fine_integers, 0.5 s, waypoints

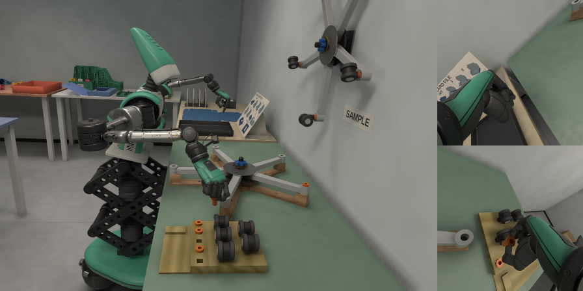R 361 -613 117, 0 -1 -100, 69 -72 1, 11, tips 18 29 106, 18 64 108, 6 45 62, -10 42 56, -22 41 51. L 481 398 206, 0 0 -100, -99 10 0, 0, tips 21 -44 80, 18 -48 125, 6 -44 74, -10 -40 66, -22 -39 60. Base. Camera 277 -1485 590, 9 95 -31, 100 -8 6
36056,-61311,11690,29054,11709,-56,1068,1767,2897,10644,1797,6397,10811,616,4533,6245,-1008,4210,5600,-2182,4142,5075,48122,39820,20608,21046,-23266,35,0,2128,-4382,8042,1754,-4779,12456,598,-4357,7418,-972,-3977,6643,-2232,-3908,6006,0,0,0

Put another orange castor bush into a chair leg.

40348,-53348,11296,27753,14666,-75,0,1812,3659,10308,1929,5467,10329,618,4457,6295,-1019,4236,5579,-2142,4147,5056,48145,39818,20596,21042,-23264,39,0,2073,-4461,8046,1751,-4791,12484,659,-4390,7437,-968,-4015,6680,-2208,-3824,6030,1,-8,2
